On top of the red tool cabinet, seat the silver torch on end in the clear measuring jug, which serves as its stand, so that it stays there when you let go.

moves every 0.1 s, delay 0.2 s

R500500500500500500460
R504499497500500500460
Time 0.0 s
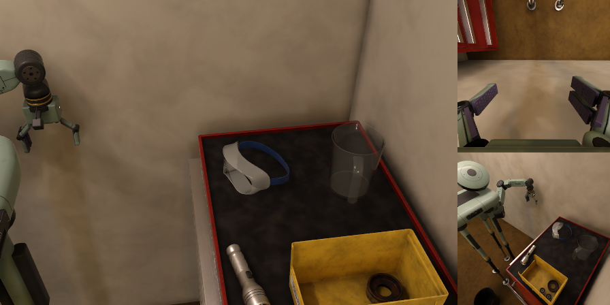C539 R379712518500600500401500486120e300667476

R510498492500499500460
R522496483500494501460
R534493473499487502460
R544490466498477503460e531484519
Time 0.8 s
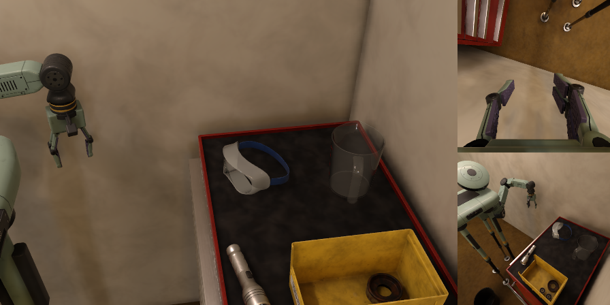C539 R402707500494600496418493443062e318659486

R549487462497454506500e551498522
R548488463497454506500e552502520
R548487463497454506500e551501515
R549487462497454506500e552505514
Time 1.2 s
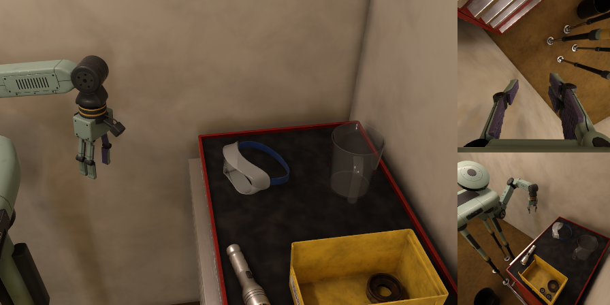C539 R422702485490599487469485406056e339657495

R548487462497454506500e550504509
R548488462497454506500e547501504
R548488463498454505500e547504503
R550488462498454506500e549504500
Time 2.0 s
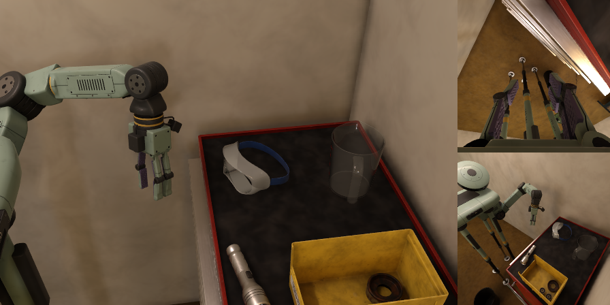C539 R462691453500596472584484447056e380660498

R551492462498453506500e548505484
R550494463498458505500e549505480
R552495462498465504500e547498473
R551499461498475502500e548503470
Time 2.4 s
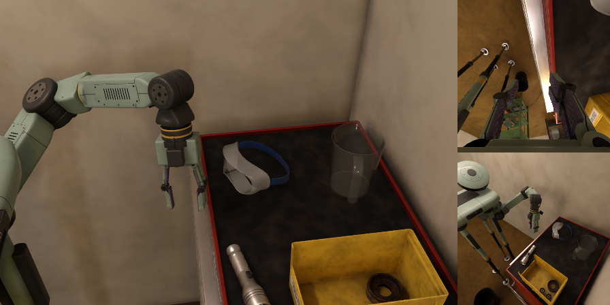C539 R482688438510596473599492508056e401661492

R548503464499486500500e546505468
R538507472500494499500e534506474
R525508482
R513507492500499499500
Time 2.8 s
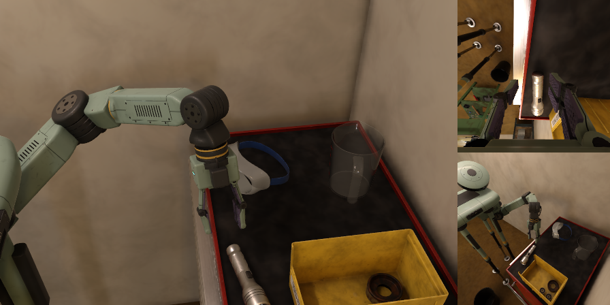C539 R501689423513596474595496531056e419663479

R505503498
hold
hold
hold
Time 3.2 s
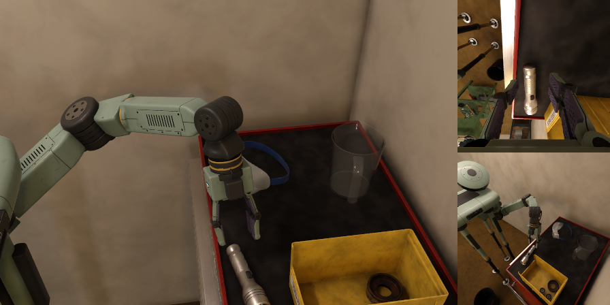C539 R505690420514595474595495532056e422663477

hold
hold
R500500501
hold
hold
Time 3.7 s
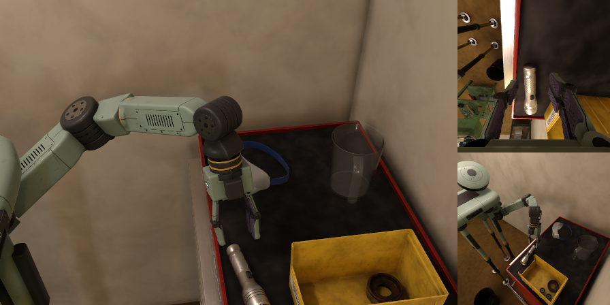C539 R505690420514595474595495532056e422663477

hold
R500506499500502500486
R500512497500504500500
R500518495500506500500
R501521495500506500500
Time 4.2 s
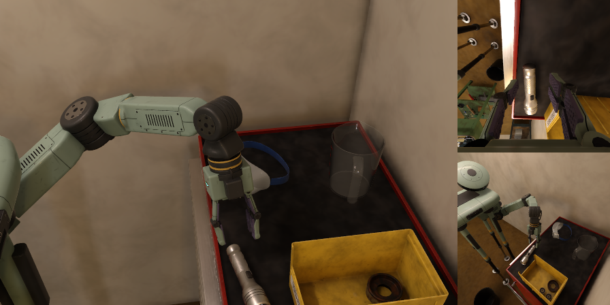C539 R505692420514595474595495530052e422664477

R502518496
R502515498
R502512499
R502510499
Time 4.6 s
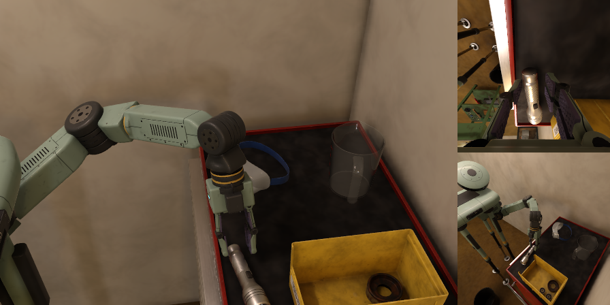C539 R505699418512596473597495524042e423668478

R501507499
R500505499
hold
R500501501
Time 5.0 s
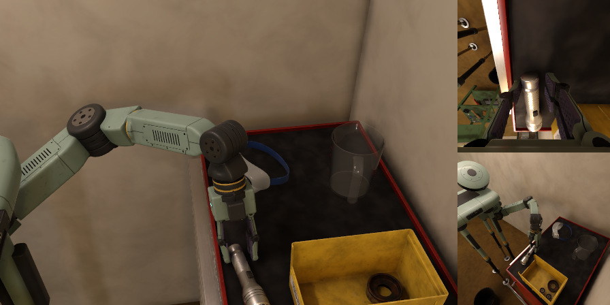C539 R506703418512595473597495524042e423669479

hold
hold
hold
hold
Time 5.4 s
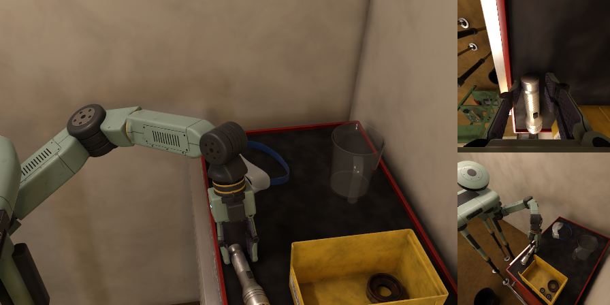C539 R506703418512595473597495524042e423670479

R500500499
hold
R500500499
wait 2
R500500500500500500460
R500500500500500500460
R500500500500500500460
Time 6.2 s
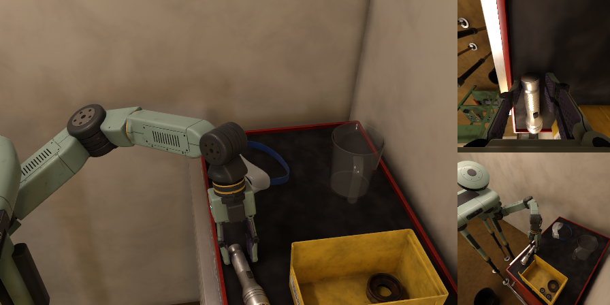C539 R506703418512595473597495524042e423670479

R500500500500500500462
hold
hold
hold
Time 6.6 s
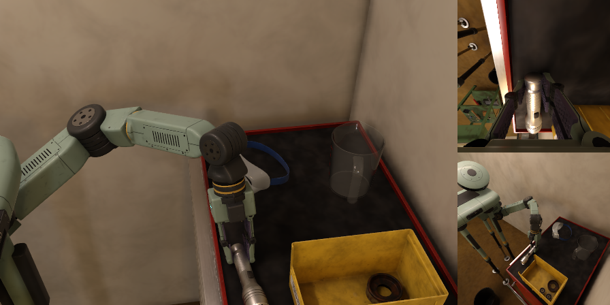C539 R506703418512595473597495524029e423670479

hold
R501498500502502499500
R502495501505504496500
R504488502512509492500
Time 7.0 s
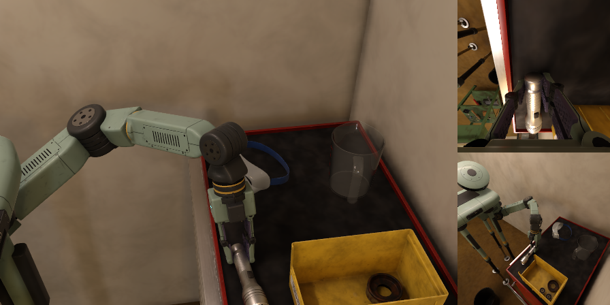C539 R506703418512596473597495524029e424669478

R506478504519515488500e502484489
R508470505525520484500e502484488
R510467506527522482500e502490491
R511466507529523481500e500491494
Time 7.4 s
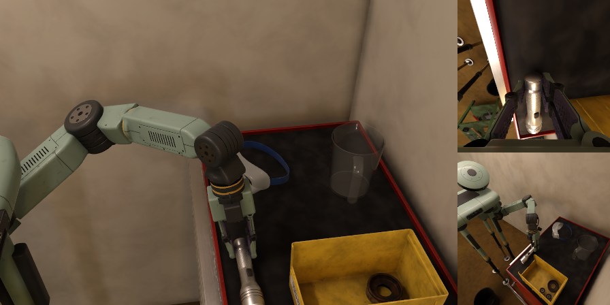C539 R508697419521597491598479506029e424663474

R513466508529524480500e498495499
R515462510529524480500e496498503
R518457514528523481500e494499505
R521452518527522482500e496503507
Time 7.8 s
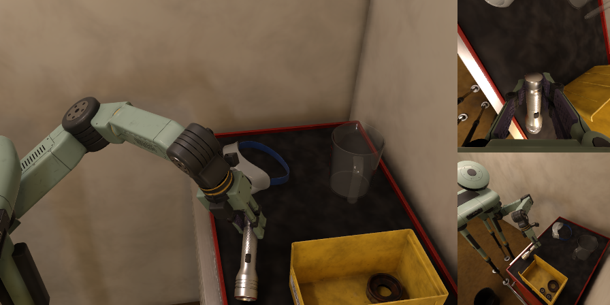C539 R513683422548585519583461461029e424661473

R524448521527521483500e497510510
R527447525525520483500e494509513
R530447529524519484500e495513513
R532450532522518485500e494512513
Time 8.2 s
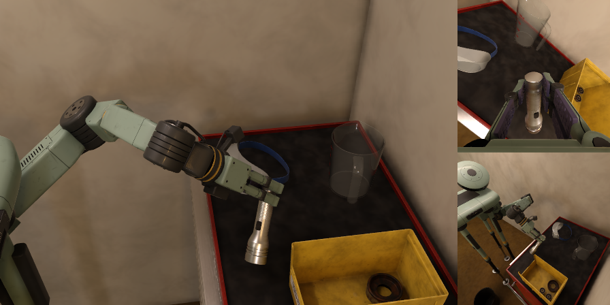C539 R522663430574561528556467424029e422663476

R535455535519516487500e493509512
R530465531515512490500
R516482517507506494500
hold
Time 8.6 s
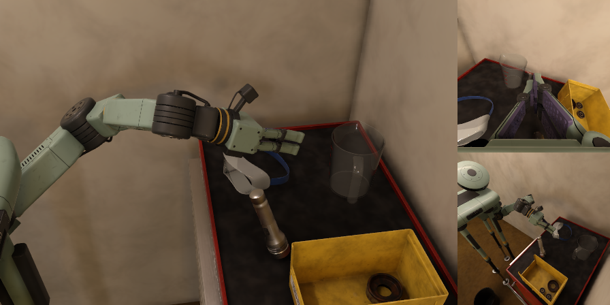C539 R535643443590537523531484406000e420665480

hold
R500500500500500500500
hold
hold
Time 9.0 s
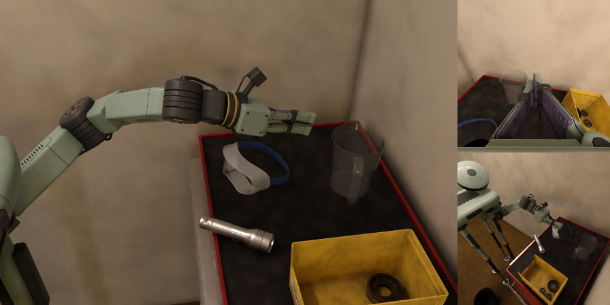C539 R537641446592533522527487405000e419666481

R493503498500500501540
R485506497501502503540
R474513495502506509540
R466520493504510516540
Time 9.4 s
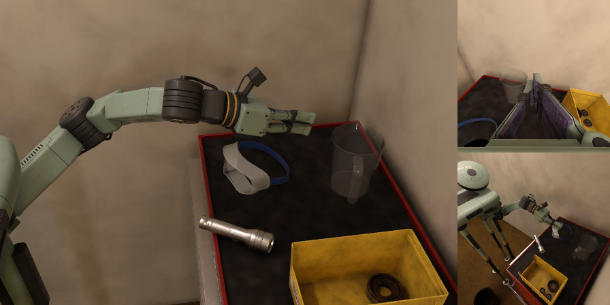C539 R535641445591534521527487405000e418666482

R462527492506512522540
R461531492507514526537
R462534492507516528500e497499502
R463535493506516528500e501501500
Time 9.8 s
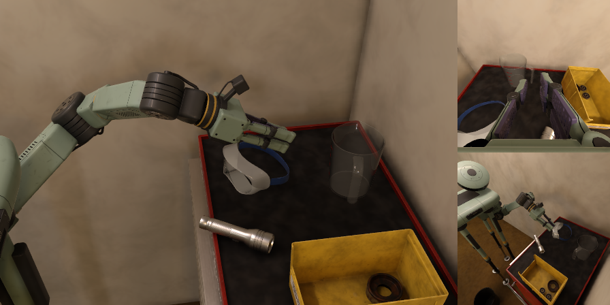C539 R522650443583554512515499401033e412665486

R464536493506516528500e505501497
R465536493507515528500
R466538493507516528500
R466539493507516527500
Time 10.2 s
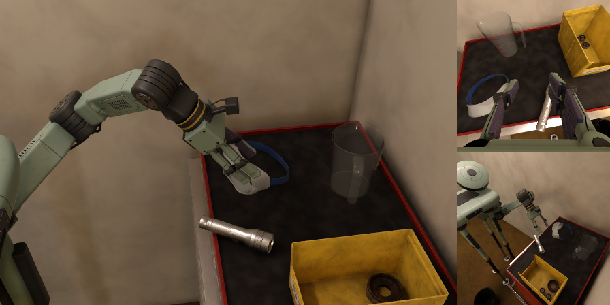C539 R507664440559581502491509401056e413665486

R468540493506513523500e502501499
R470539494505509518500e495498503
R479531496502505510500e493501506
R487521497e495505506
